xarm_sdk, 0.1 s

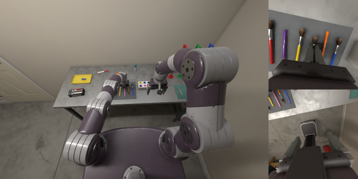R 379 -166 302, 0 0 -100, 0 -100 0, 94. L 629 66 19, 17 0 -99, 0 -100 0, 9. Camera 14 -4 883, 56 -3 -83, -5 -100 0
right.set_servo_cartesian([379.4, -166.1, 302.3, -180.0, 0.1, 0.0])
right.set_gripper_position(850)
left.set_servo_cartesian([629.2, 66.5, 19.1, 179.7, -9.7, 0.1])
left.set_gripper_position(77)

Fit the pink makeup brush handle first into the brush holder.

right.set_servo_cartesian([379.8, -166.1, 302.3, -180.0, 0.1, 0.1])
left.set_servo_cartesian([630.5, 63.5, 49.3, 177.8, -16.0, 0.6])
left.set_gripper_position(0)
